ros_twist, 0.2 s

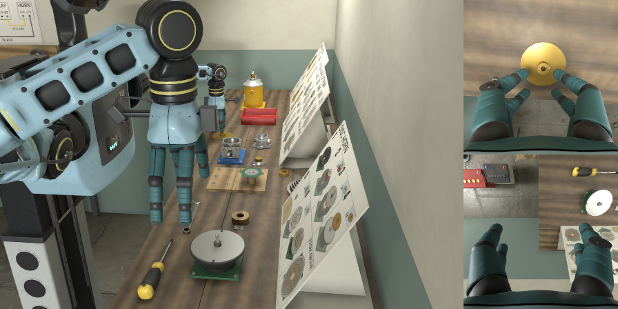R 359 -362 352, 0 0 -100, 0 100 0, 112, tips 19 -66 131, 19 66 131, -19 66 131, -19 -66 131. L 225 719 37, 0 0 -100, 5 -100 0, 36, tips 19 26 131, 19 -26 131, -19 -26 131, -19 26 131. Base. Camera 504 -878 644, -13 90 -41, 99 13 -3

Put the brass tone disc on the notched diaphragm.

right_twist: {linear: {x: 0.000, y: 0.000, z: 0.000}, angular: {x: 0.00, y: 0.00, z: 0.00}}
right_gripper: {position: 0.112}
right_thumb: {thumb_x: 0.000, thumb_y: 0.000, thumb_z: 0.000}
right_index: {index_x: 0.000, index_y: 0.000, index_z: 0.000}
right_middle: {middle_x: 0.000, middle_y: 0.000, middle_z: 0.000}
right_ring: {ring_x: 0.000, ring_y: 0.000, ring_z: 0.000}
left_twist: {linear: {x: 0.003, y: -0.012, z: -0.019}, angular: {x: 0.00, y: 0.00, z: 0.00}}
left_gripper: {position: 0.036}
left_thumb: {thumb_x: 0.000, thumb_y: 0.000, thumb_z: 0.000}
left_index: {index_x: 0.000, index_y: 0.000, index_z: 0.000}
left_middle: {middle_x: 0.000, middle_y: 0.000, middle_z: 0.000}
left_ring: {ring_x: 0.000, ring_y: 0.000, ring_z: 0.000}
cmd_vel: {linear: {x: 0.000, y: 0.000}, angular: {z: 0.00}}
